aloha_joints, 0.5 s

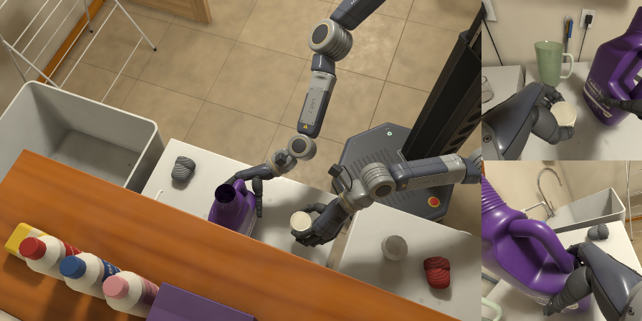R joints -17 53 -67 31 -29 -39 168, 708 110 89, 62 62 -48, 70 -71 0, 94, tips 15 -14 122, 21 96 125, 4 93 125, -12 91 121, -27 90 109. L joints 71 18 -81 94 -3 -44 80, 574 220 92, 51 -44 -74, -69 -72 -5, 51, tips 16 -14 125, 21 -79 125, 4 -80 125, -13 -75 121, -28 -76 109. Torso joints 693. Camera 733 517 1214, -6 -43 -90, -92 37 -11
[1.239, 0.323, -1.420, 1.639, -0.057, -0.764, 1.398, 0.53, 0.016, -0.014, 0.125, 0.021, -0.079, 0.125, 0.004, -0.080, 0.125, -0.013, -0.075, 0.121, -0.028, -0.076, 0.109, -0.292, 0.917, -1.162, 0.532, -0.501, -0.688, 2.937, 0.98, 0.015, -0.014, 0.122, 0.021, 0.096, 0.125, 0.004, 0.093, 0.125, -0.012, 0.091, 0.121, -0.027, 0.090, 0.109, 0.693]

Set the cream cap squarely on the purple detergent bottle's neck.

[0.717, 0.553, -1.112, 1.836, -0.253, -1.451, 1.837, 0.38, 0.016, -0.048, 0.116, 0.020, -0.060, 0.122, 0.004, -0.068, 0.123, -0.012, -0.071, 0.121, -0.028, -0.076, 0.109, -0.291, 0.918, -1.160, 0.533, -0.496, -0.687, 2.932, 0.69, 0.016, 0.025, 0.128, 0.020, 0.070, 0.125, 0.004, 0.078, 0.124, -0.012, 0.084, 0.121, -0.027, 0.087, 0.109, 0.692]
